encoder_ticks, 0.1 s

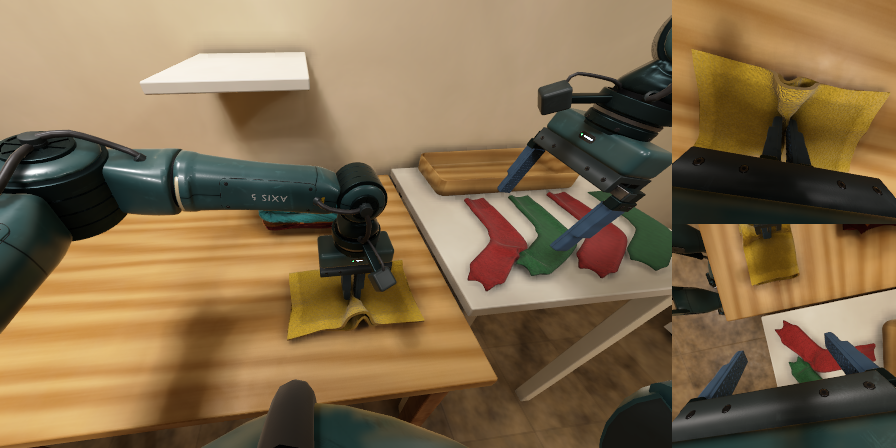R joints 136 79 -112 116 -66 96 -51, 361 -326 971, 9 20 -97, 100 0 10, 108. L joints 96 1 -100 91 -83 80 -92, 383 -78 800, -1 0 -100, 2 100 0, 8. Torso joints 252. Base. Head -8 40. Camera 113 -12 1190, 76 -11 -64, -14 -99 0
3598,2950,779,3373,1299,3142,1470,108,3144,2063,908,3086,1100,2959,996,8,252,0,0,2048,1958,2504

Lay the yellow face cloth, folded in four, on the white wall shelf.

3598,2949,779,3372,1299,3141,1470,108,3142,2065,905,3088,1098,2956,996,4,252,0,0,2048,1958,2506
